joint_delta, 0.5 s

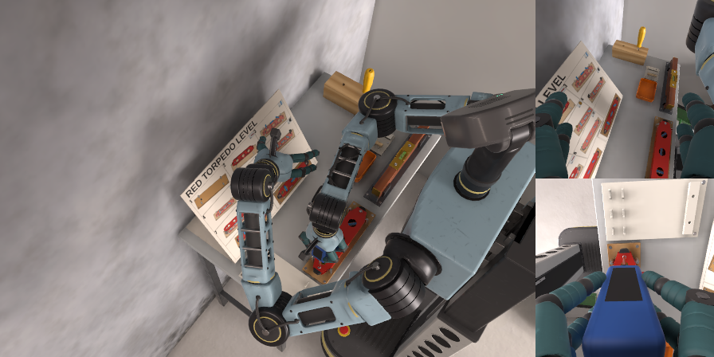R joints 75 -15 -89 91 75 -96 107, 267 159 988, 0 -1 -100, 100 -3 0, 34, tips 19 -26 130, 19 25 130, -19 25 131, -19 -25 130. L joints 40 37 -17 122 -91 91 -102, 435 83 1181, 17 -76 -63, -96 -28 9, 112, tips 19 66 131, 19 -66 131, -19 -66 131, -19 66 131. Torso joints 768. Base. Camera 65 588 2204, 31 -36 -88, -79 -61 -3

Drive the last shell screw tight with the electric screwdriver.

R497500495497497504499485t500537483i500448458m500447457r501553460 L500500500499500500499500 B500500500
